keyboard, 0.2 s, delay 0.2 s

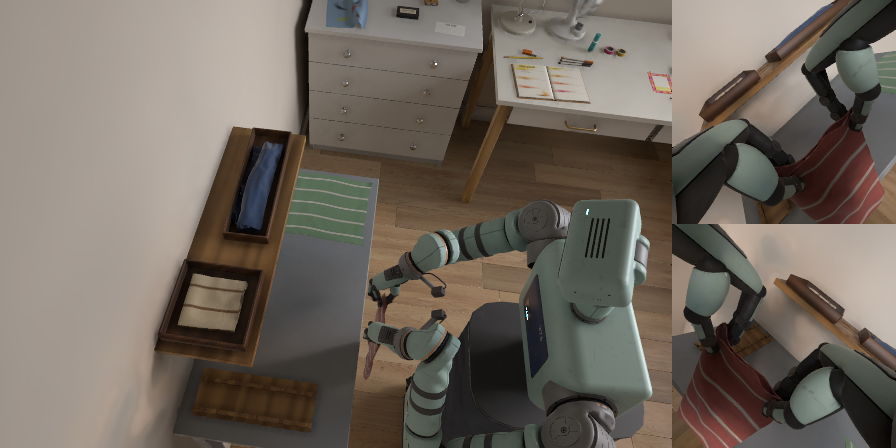R 142 1071 495, -9 97 -21, -99 -10 -4, 0, tips 14 25 105, 17 37 104, 4 38 105. L 131 1070 411, -4 97 23, 95 11 -30, 0, tips 14 -26 104, 18 -37 104, 3 -37 105. Base. Camera 2111, 3 83 55, 100 -4 0

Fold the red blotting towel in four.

R> d1 f13 L> f13
